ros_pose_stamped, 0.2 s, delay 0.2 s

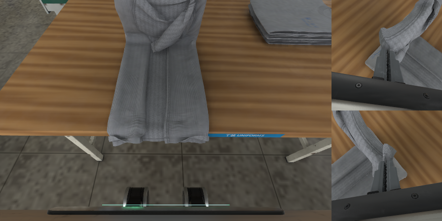R 625 -89 223, 32 60 -74, 88 -47 0, 3. L 625 123 223, 32 -59 -75, -88 -47 0, 3. Base. Head 0 57. Camera 110 0 375, 54 0 -84, 0 -100 0
right_pose: {position: {x: 0.6250, y: -0.0895, z: 0.2231}, orientation: {x: -0.799, y: -0.479, z: -0.311, w: 0.186}}
right_gripper: {position: 0.0033}
left_pose: {position: {x: 0.6250, y: 0.1230, z: 0.2226}, orientation: {x: 0.801, y: -0.480, z: 0.307, w: 0.182}}
left_gripper: {position: 0.0034}
base: {forward: 0.0000, left: 0.0000, turn_left: 0.000}
head: {pan: 0.001, tilt: 0.995}

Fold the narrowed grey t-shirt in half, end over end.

right_pose: {position: {x: 0.6246, y: -0.0897, z: 0.2235}, orientation: {x: -0.799, y: -0.480, z: -0.311, w: 0.186}}
right_gripper: {position: 0.0004}
left_pose: {position: {x: 0.6247, y: 0.1231, z: 0.2230}, orientation: {x: 0.801, y: -0.481, z: 0.306, w: 0.182}}
left_gripper: {position: 0.0000}
base: {forward: -0.1138, left: -0.0001, turn_left: 0.000}
head: {pan: 0.000, tilt: 0.993}
